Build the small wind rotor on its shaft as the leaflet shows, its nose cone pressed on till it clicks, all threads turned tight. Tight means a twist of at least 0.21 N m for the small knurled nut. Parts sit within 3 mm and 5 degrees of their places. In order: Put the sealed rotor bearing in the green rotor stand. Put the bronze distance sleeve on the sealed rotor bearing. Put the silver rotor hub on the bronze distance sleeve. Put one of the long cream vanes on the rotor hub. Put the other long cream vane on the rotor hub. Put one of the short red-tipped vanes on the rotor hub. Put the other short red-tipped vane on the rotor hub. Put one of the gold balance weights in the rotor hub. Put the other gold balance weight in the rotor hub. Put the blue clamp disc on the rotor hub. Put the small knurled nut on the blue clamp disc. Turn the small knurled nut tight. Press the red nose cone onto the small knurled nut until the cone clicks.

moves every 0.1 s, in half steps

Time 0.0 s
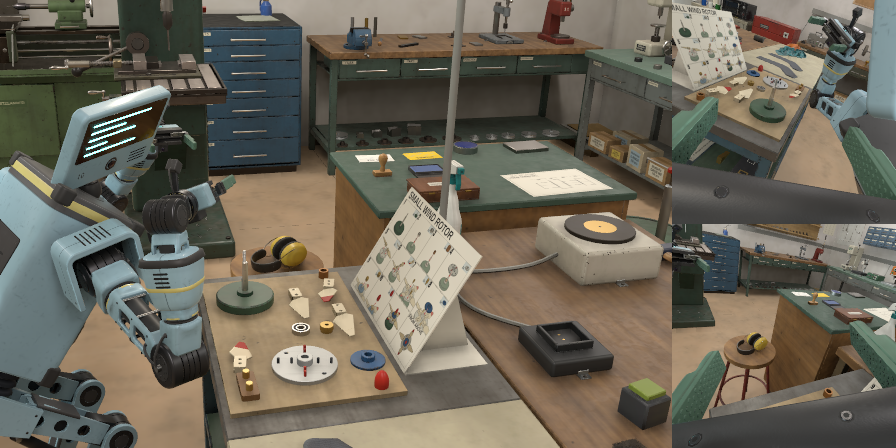C522 R435647664525508596589458480110e426719602 L394660777550506414414494449110e328722836

hold
R500496500 L500496500
R498488499e502490501 L498488499e496486501
R499478498e501480502 L499478498e492474500
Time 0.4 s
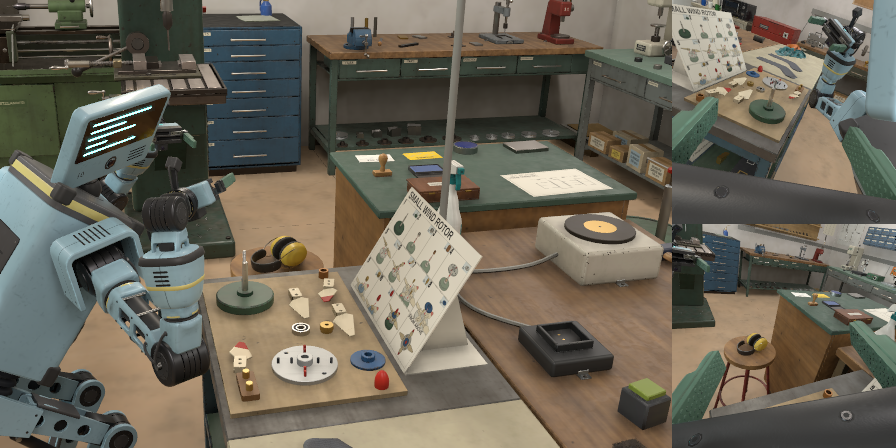C522 R435645664525508596589458480110e426718602 L394658777550506414414494449110e328721836

R499468498e499470502 L498468499e492464498
R498460499e498462499 L498460499e493458496
R498452499500500500500e499454498 L498452499e495448496
R500448500e499448498 L500446500501500498500e497444497
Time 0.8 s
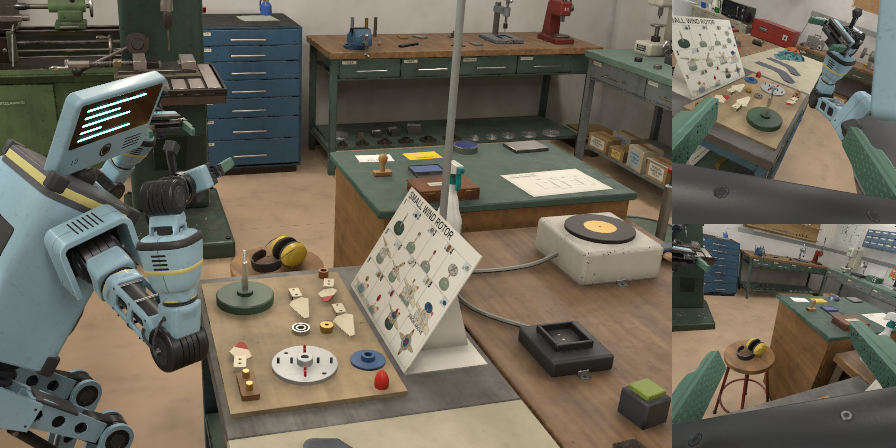C522 R434636664525508596589458480110e426709602 L394648777550506414414494449110e327711836

R500450500e499452498 L500450500e497448497
R500452500e499454498 L500452500e497450497
R500456500e499458498 L500456500e497454497
R500460500e498462499 L500460500e497458497
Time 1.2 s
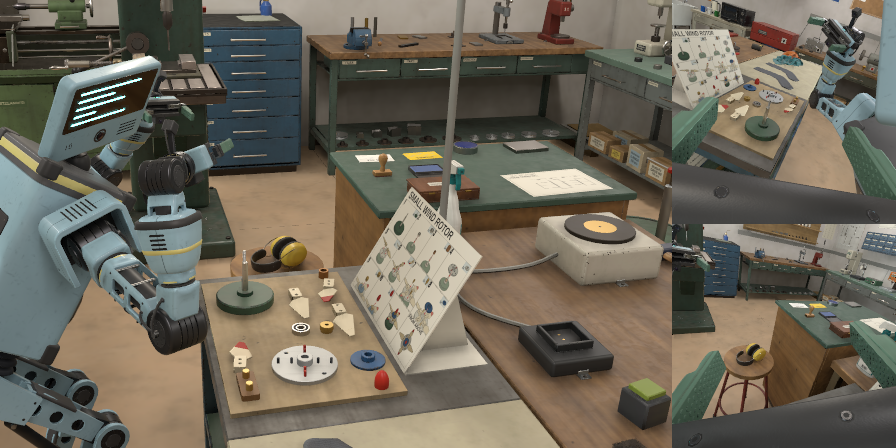C522 R434625664525508596589458480110e425699601 L394638777550506414414494449110e326700835

R500460500e498462499 L500460500e495458496
R500458500501500498500e498460499 L500458500e495454496
R500456500e498458499 L500456500e495452496
R500456500e498456499 L500456500e495452496
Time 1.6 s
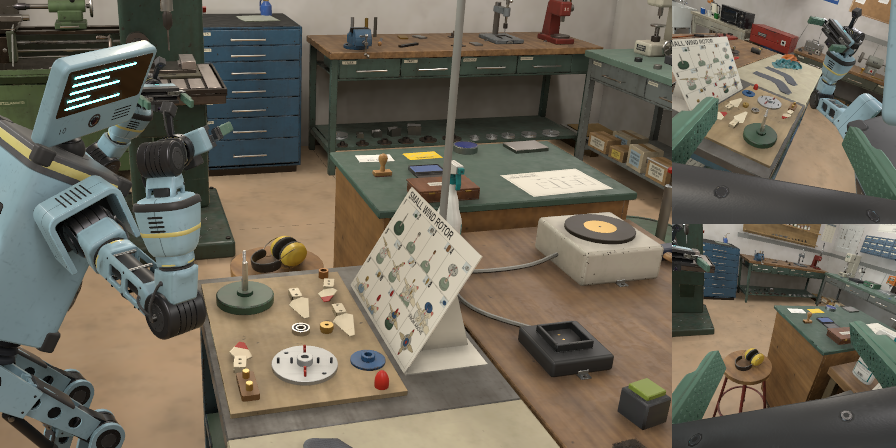C522 R434616664525507596588457480110e425690601 L394628777550506414414494449110e325691834

R500452500e497454497 L500452500e497450497
R500456500e498458499 L500456500e495454496
R500458500e498458499 L500458500e495454496
R498458499e498460499 L500458500e495454496
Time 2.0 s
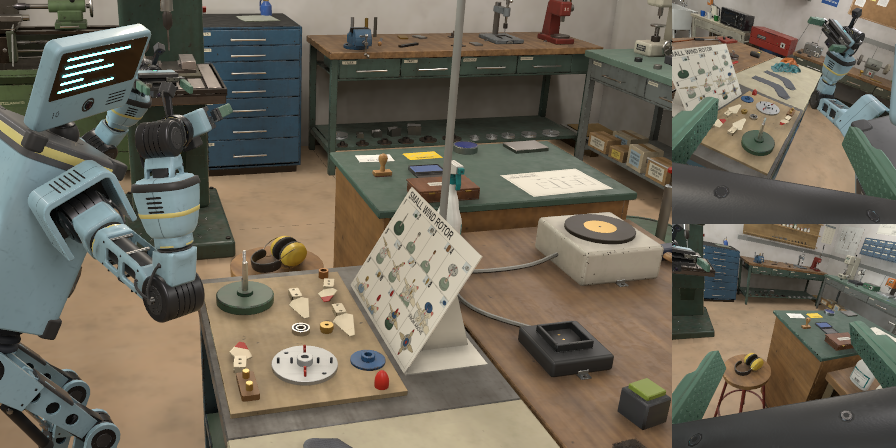C522 R434606664525507596588457480110e424680600 L394618777550506414414494449110e324680833

R500458500e496458499 L498458499e495454496
R501458498e496460499 L498458499e494454494
R501458498e498460501 L500458500e492452493
R500458500e498460501 L502458501e492452493
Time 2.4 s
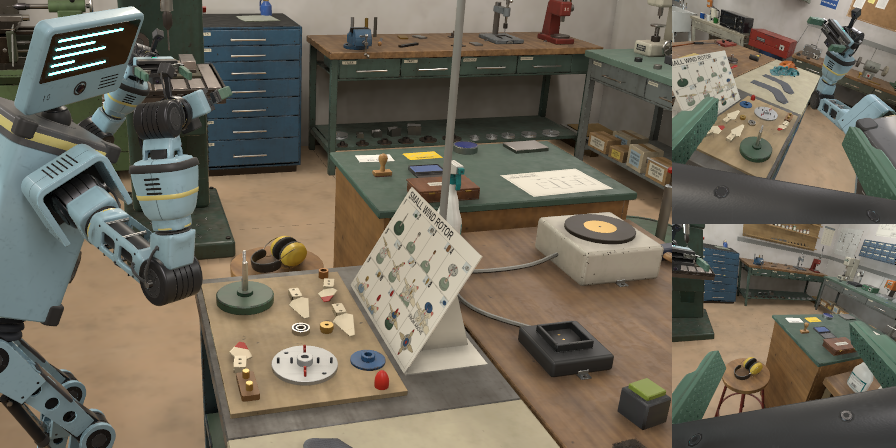C522 R434597663525507596588457480110e424671600 L393609776550506414414495449110e323670832

R501464502e498464501 L501466502e490458493
R503474503e496474505 L501476502e488466490
R503486503499500502500e498484506 L504488501e488476492
R503498503 L504498501499500502500e493490496
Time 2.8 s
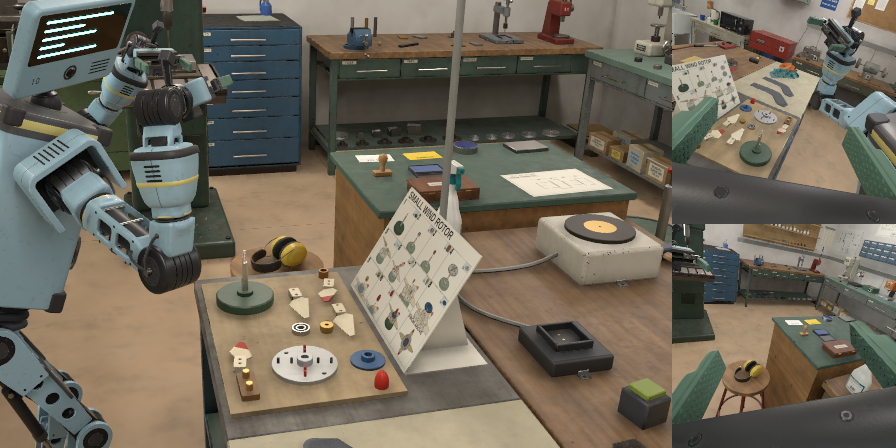C522 R435593664525508596589458480110e423665601 L394605777550506414414494449110e320663831

L503504503
R500498500 L500498500
hold
hold
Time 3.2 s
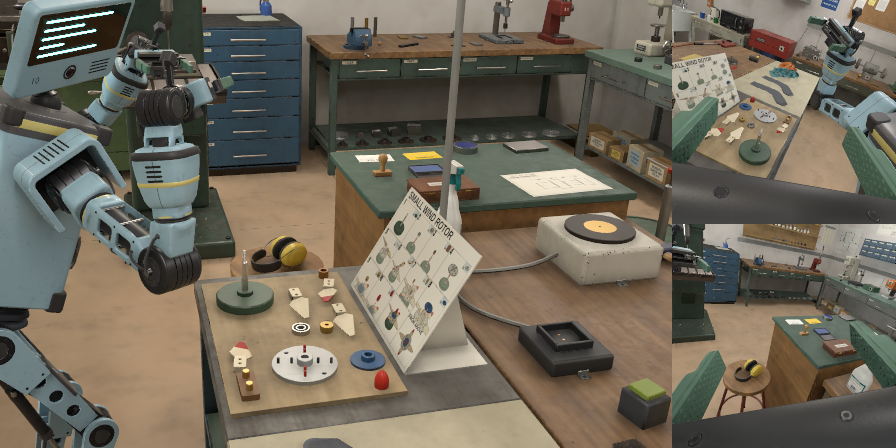C522 R435593664525508596589458480110e423665602 L394605777550506414414493449110e320663830

hold
B501497495
B502492487
B503487477
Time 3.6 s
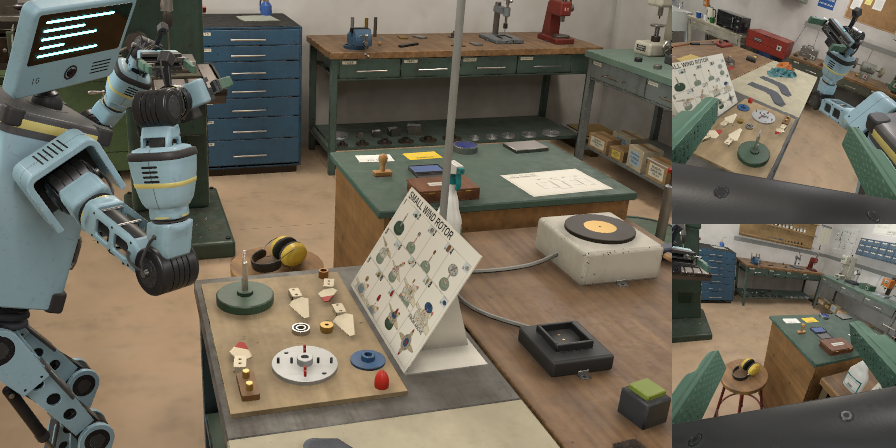C522 R435593661528508596588458478110e423665599 L398605774548506413413493452110e323663829

B504482467
B505477459
B505472452
B506469446
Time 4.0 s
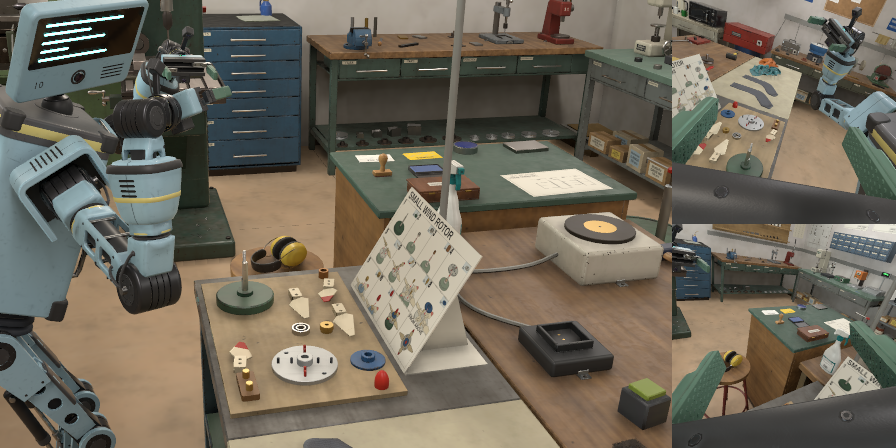C522 R438593638540508591584458467110e418665580 L415605755536506407407493463110e346663821

B506467441
B506465438
B507463435
B507463434
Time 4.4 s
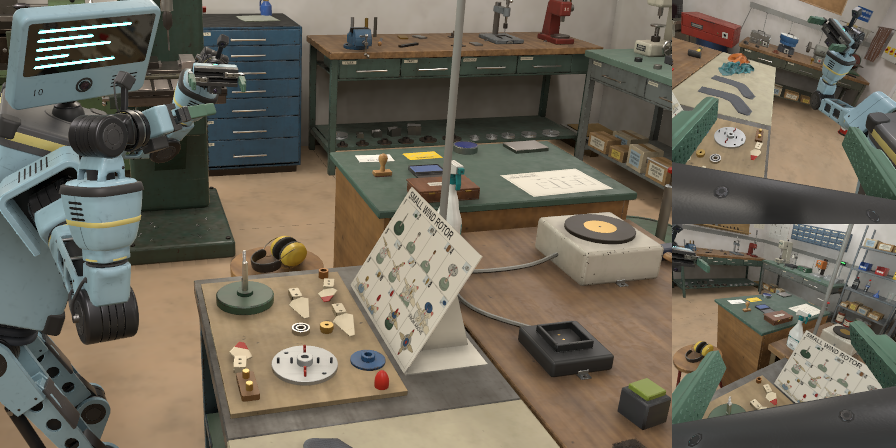C522 R435593604557508582576458451110e405665553 L435605724518506402402493482110e379663802

B507464436
B506465438
R498498501 B506467442
B506470447
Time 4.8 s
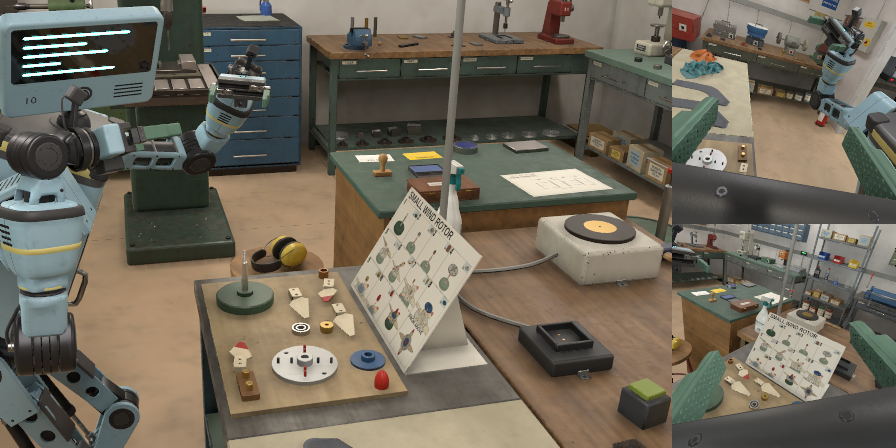C522 R427593573571508570566458438110e387665528 L449605691500506400400493500110e409663778

B505474454
B504478461
B504483469
B503488479
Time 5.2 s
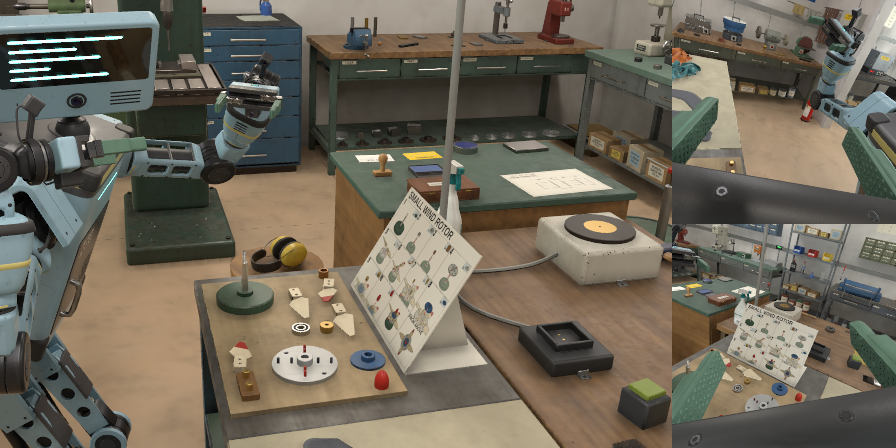C522 R419593555578508562559458431110e373665513 L454605670489506401401493511110e425663759

B501493488
hold
hold
hold
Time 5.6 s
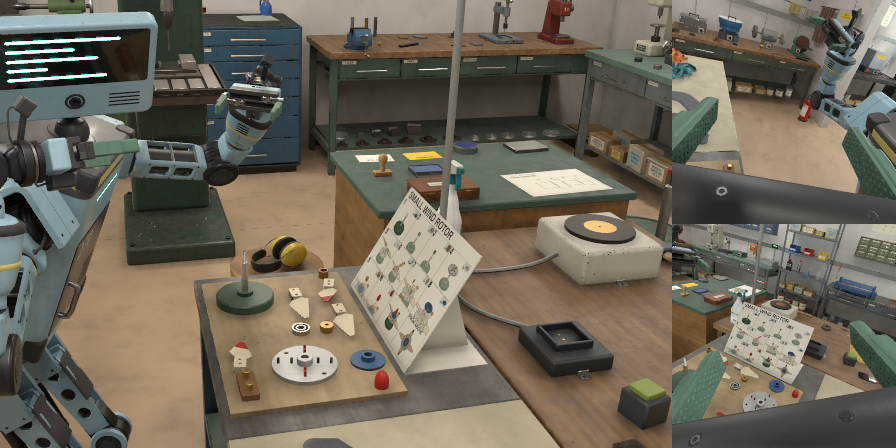C522 R418593554579508561558458430110e370665511 L454605668488506401401494512110e428663756

hold
hold
hold
hold
hold
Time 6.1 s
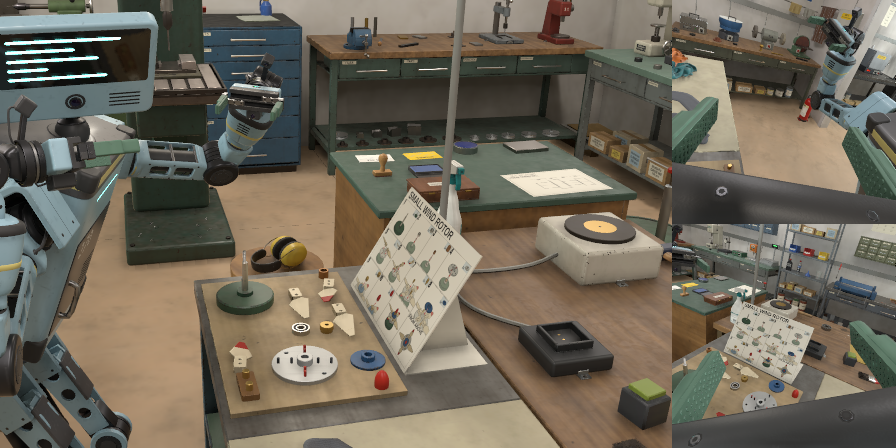C522 R418593554579508561558458430110e370665511 L454605668488506401401494512110e428663756

hold
hold
L507518492508498502500
L516540482516494503491
L528568471526490504500
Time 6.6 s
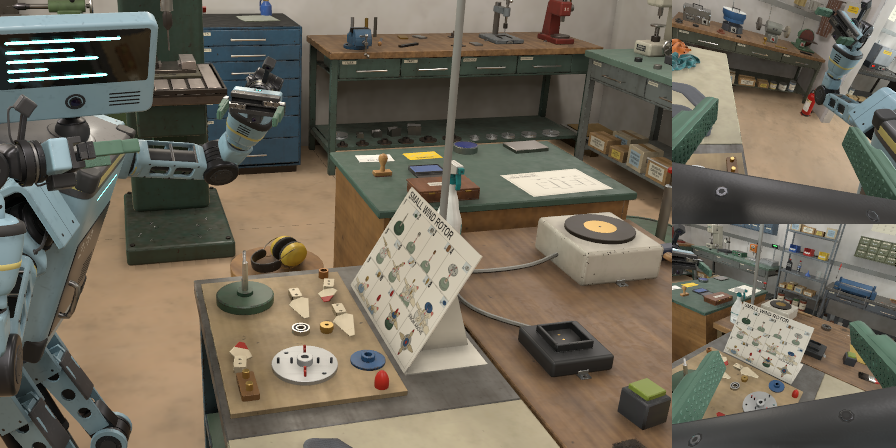C522 R418593554579508561558458430110e370665511 L456609666489512401401492510106e428662756

L534588462536486505486
L540604458544484507500
L542612458546484506488
L543616463549482504500
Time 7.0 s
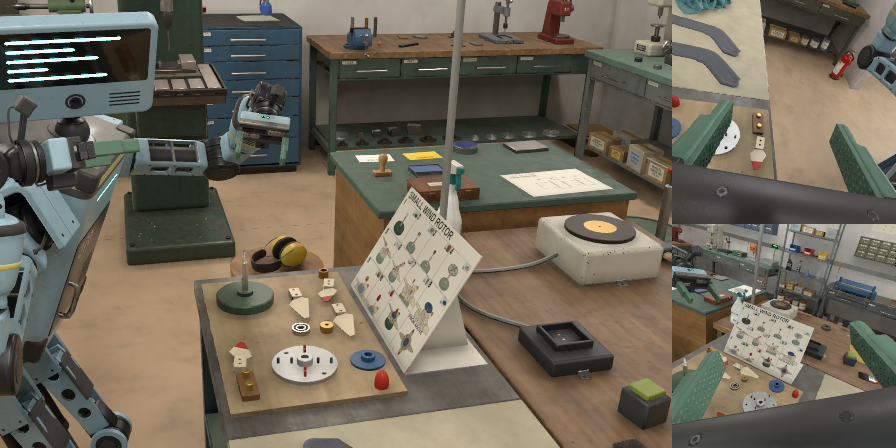C522 R418593554579508561558458430110e370665511 L464631657499541409401487496080e429659754

L543616467549482502485
L542616473546484501500
L538618478540486500487
L536620484532490497500
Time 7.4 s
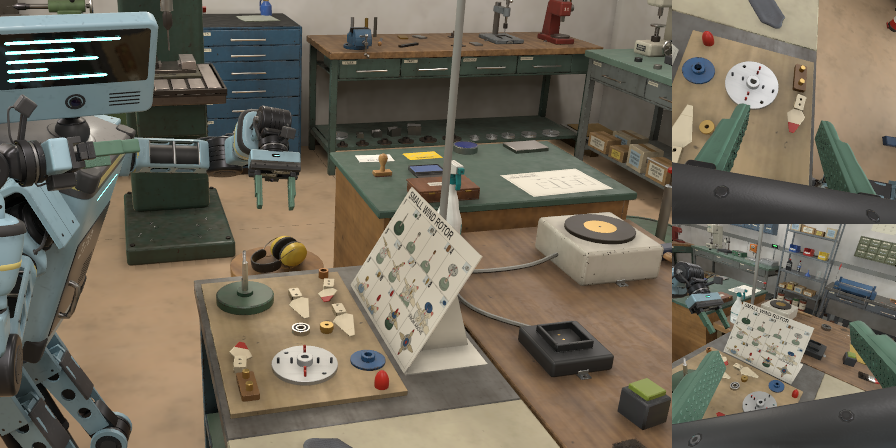C522 R418593554579508561558458430110e370665511 L473657651508568427402491481053e432656748

L535620488525494495500
L533618489516496494500
L529616488512498495500
L529618488507498496500
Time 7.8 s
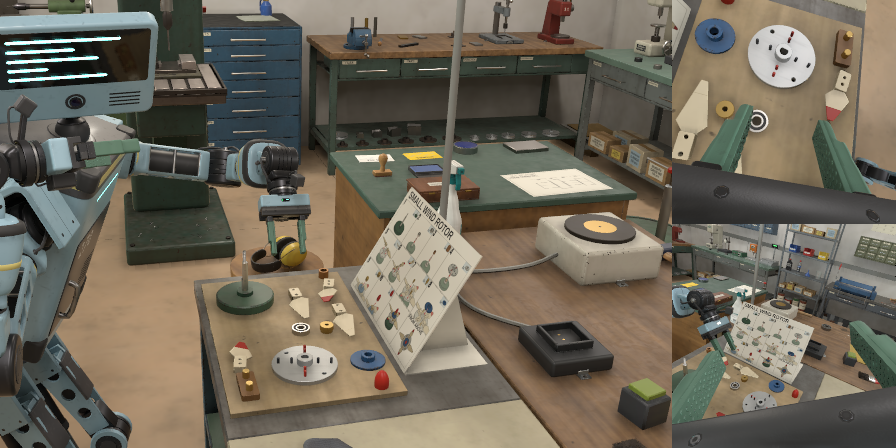C522 R418593554579508561558458430110e370665511 L480683648513577438403497477054e433664743

L526616489506500495500
L523610492
L519600493502498499500
L513576498
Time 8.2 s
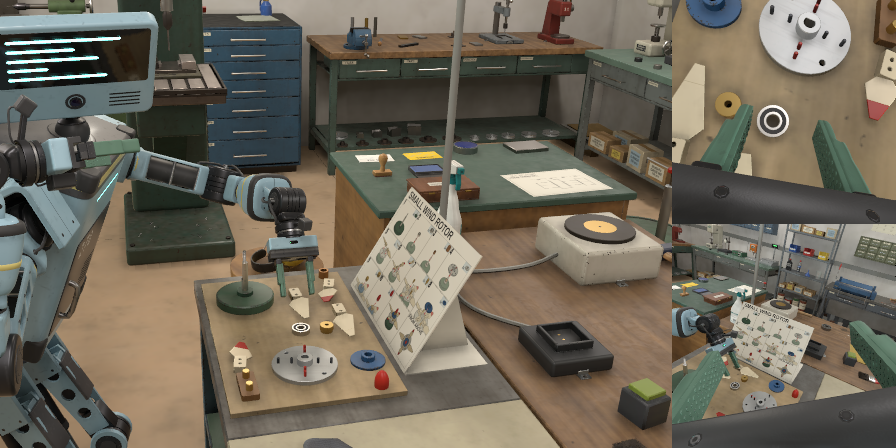C522 R418593554579508561558458430110e370665511 L485706646514579440403500476054e431674739

L509550498
L504524499
hold
hold
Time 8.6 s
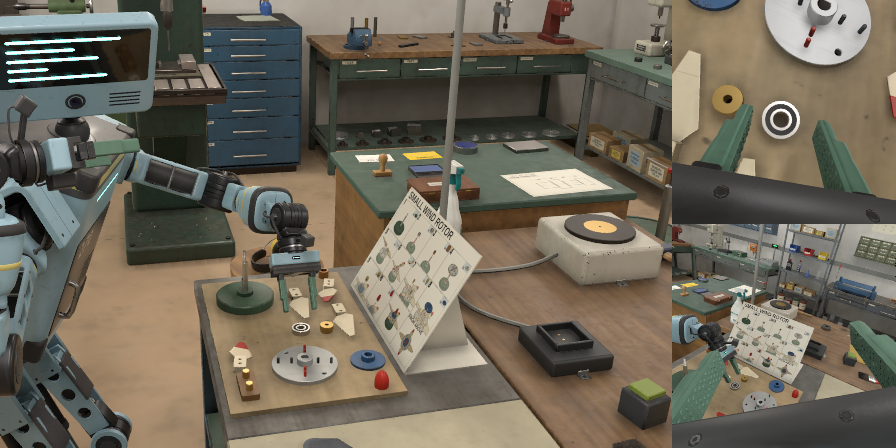C522 R418593554579508561558458430110e370665511 L486713645515579441403500476054e430677738

hold
hold
L503516489
L505532476500502500500
L503542478
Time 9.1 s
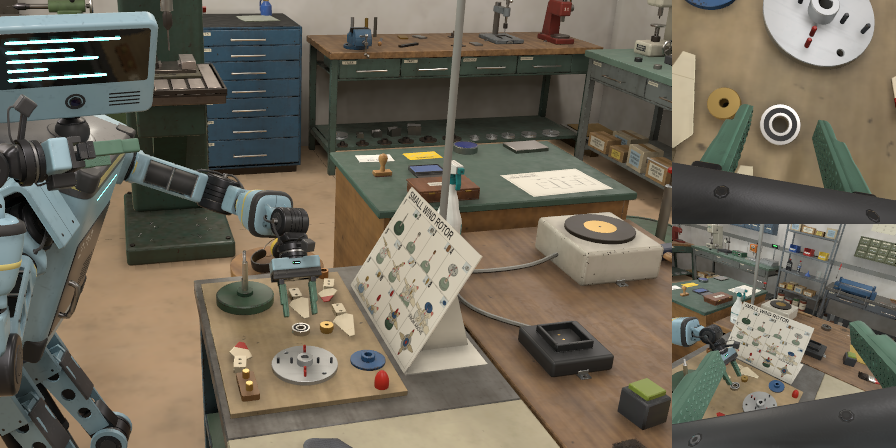C522 R418593554579508561558458430110e370665511 L486717643514579441403500476054e430678736

L503540489
L501534498
L500520500
L500510500
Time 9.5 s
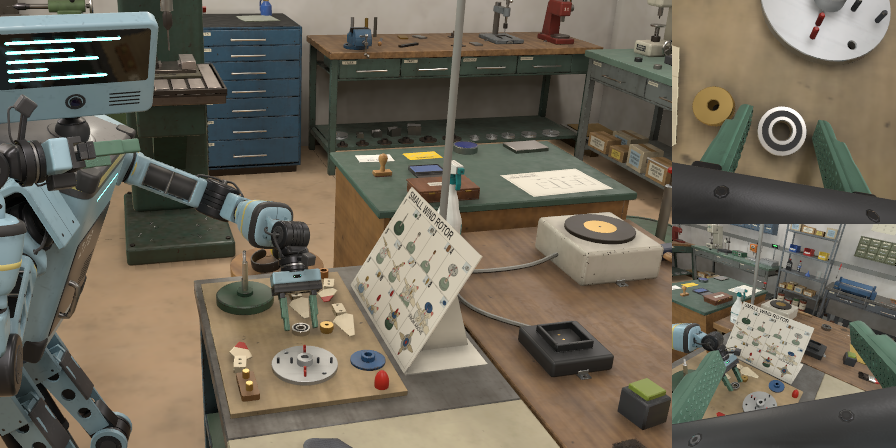C522 R418593554579508561558458430110e370665511 L487723642515579440403500477054e429681733

hold
hold
L500500500500500500460
L500500500500500500460
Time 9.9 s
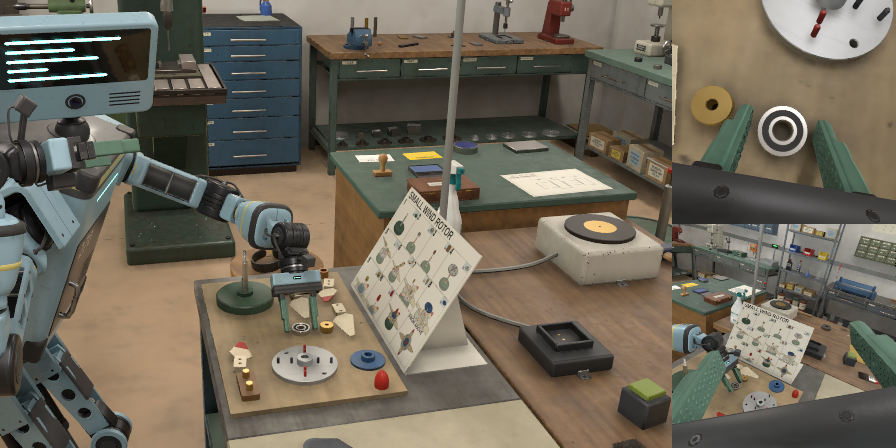C522 R418593554579508561558458430110e370665511 L487724642515579441403500477047e429681733

L500500500500500500460
L500500500500500500490
L500500500500500500490
L500500500500500500490
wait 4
L498482501
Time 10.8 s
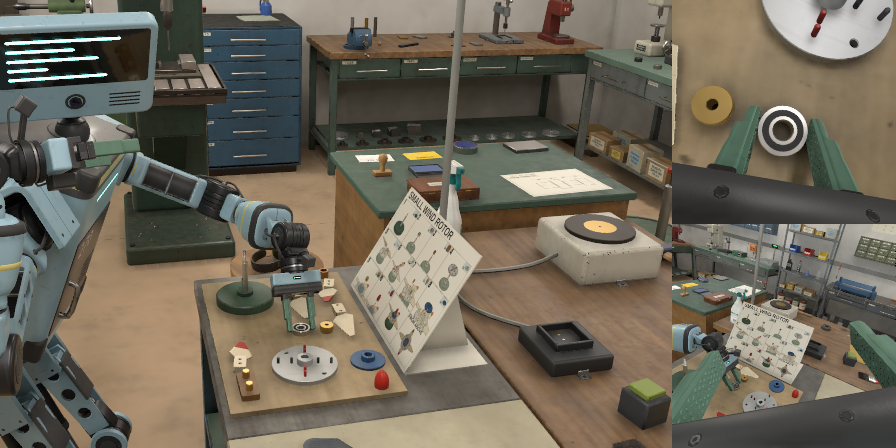C522 R418593554579508561558458430110e370665511 L487724642514579441403500477041e429681733

L494460505500498500500
L487436517500492500500
L472422531500484500500
L457416545500476500500
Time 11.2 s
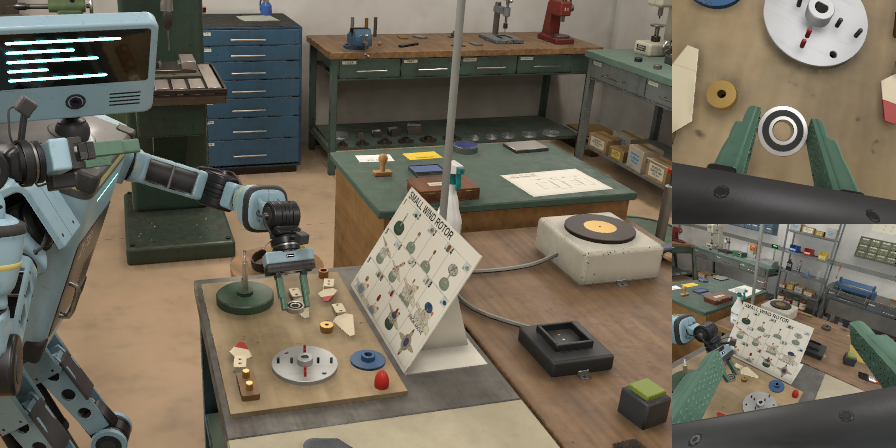C522 R418593554579508561558458430110e370665511 L482710646520579442405500468041e429677740

L448418555500470500500
L440426561500466500500
L436432566499466502500
L433438570499468502500
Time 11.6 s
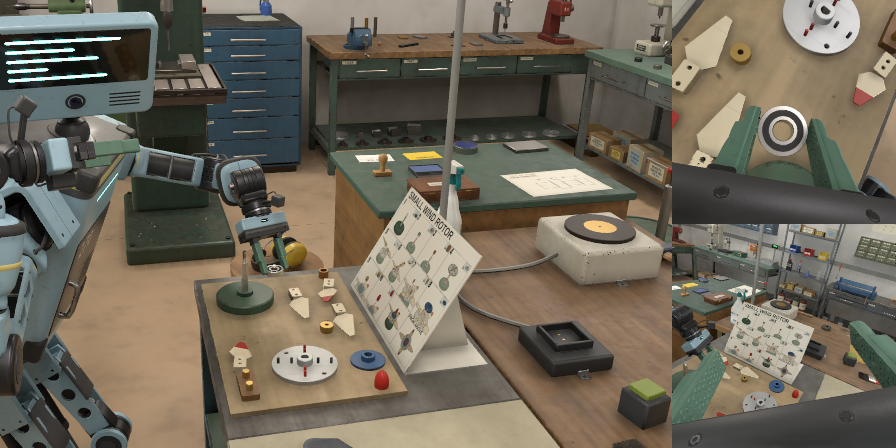C522 R418593554579508561558458430110e370665511 L469694660533579448416500446041e424672756

L430446571500470500500
L432458567500472500500
L438472561500478500500
L453492544499488502500
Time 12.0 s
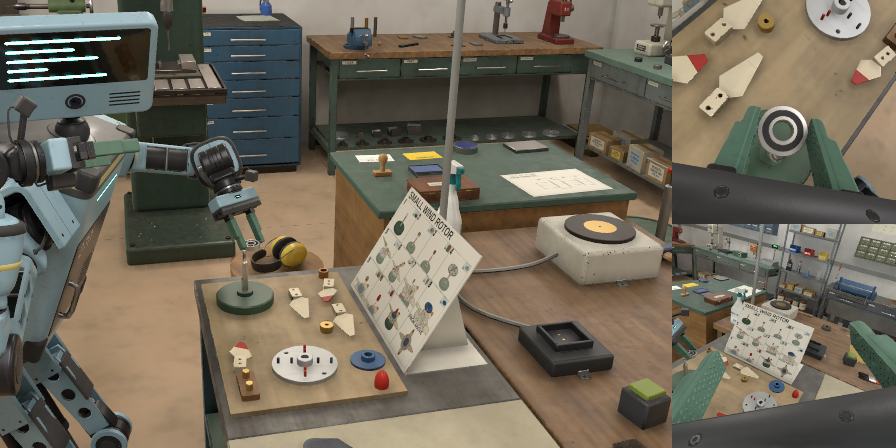C522 R418593554579508561558458430110e370665511 L455686674542579455427500432041e417668769

L470504529
L488508513502498501500
L497504503
hold
